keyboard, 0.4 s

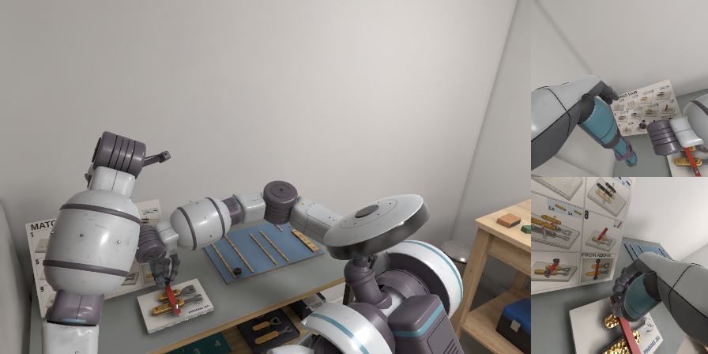R -311 809 968, -1 100 1, 27 0 96, 22, tips 19 34 153, 34 76 155, 8 76 154. L -366 434 793, -11 97 23, 71 24 -67, 119, tips 22 14 152, 30 -130 154, 6 -130 154. Base. Camera 884, 1 40 92, 100 -3 0

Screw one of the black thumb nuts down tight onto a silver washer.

R> q18 z9 thumb 1 -6 0 index 0 6 0 middle 0 7 0
